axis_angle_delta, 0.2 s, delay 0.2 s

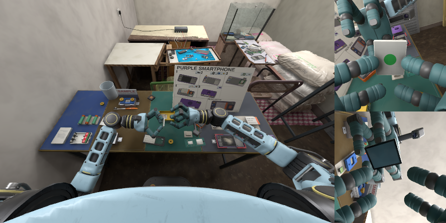R 391 -5 171, 0 100 0, 0 0 100, 36, tips 19 -26 111, 19 26 110, -19 25 110, -19 -25 109. L 369 12 143, 0 -99 -14, -96 4 -29, 22, tips 19 19 109, 19 -19 109, -19 -13 106, -19 13 106. Base. Head 0 55. Camera 125 0 593, 57 0 -82, 0 -100 0

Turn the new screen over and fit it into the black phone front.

right position: -0.8 -4.3 -1.9; rotation: -0.73 0.68 -0.08 20.2; gripper: 3.6; thumb: 0.0 0.0 0.0; index: 0.0 0.1 0.1; middle: 0.0 0.0 0.1; ring: 0.0 -0.2 0.1
left position: -0.6 0.2 -1.6; rotation: 0.43 -0.87 -0.24 35.6; gripper: 0.8; thumb: 0.0 -0.4 -0.2; index: 0.0 0.7 -0.4; middle: 0.0 0.0 0.0; ring: 0.0 0.0 0.0
base: 0.0 0.0 0.0
